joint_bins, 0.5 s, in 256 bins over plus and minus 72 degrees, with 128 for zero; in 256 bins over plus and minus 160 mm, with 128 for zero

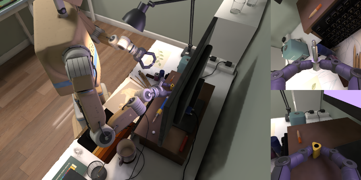R joints -4 41 -13 119 -18 -33 135, 470 -270 164, 85 30 -44, 34 -94 0, 12, tips 0 -13 146, 0 16 146. L joints 26 4 -59 101 8 -62 65, 452 -54 151, 68 -44 -59, -73 -29 -62, 9, tips 0 14 130, 0 -12 131. Torso joints 520. Base. Camera 78 -846 1020, 18 58 -79, 94 -33 -3

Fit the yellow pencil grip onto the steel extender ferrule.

115 118 132 132 140 159 124 1 128 128 128 128 128 128 128 128 128 128 128 128 128 0 128 128 128 128 128 128 128 128 128 128
